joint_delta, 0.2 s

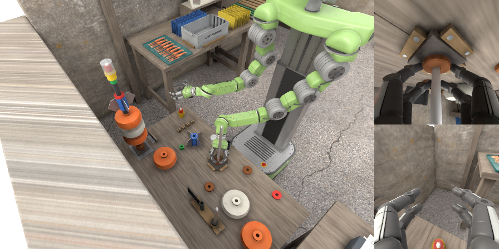R joints 17 -23 43 78 103 61 -41, 506 -510 242, 42 -85 -31, -90 -44 -1, 62, tips 18 -39 146, 18 39 146, -18 39 147, -18 -39 147. L joints -37 18 16 45 -11 -88 21, 571 9 42, 45 38 -81, -64 77 1, 50, tips 18 33 147, 18 -34 147, -18 -12 142, -18 13 142. Torso joints 628. Base. Camera 1093 457 1235, -36 -52 -77, -78 62 -6

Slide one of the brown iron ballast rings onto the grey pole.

R500500500500500500500501t500500500i500500500m500500500r500499500 L500502498498499502500503t500502500i500498500m500497500r500503500 B500500500
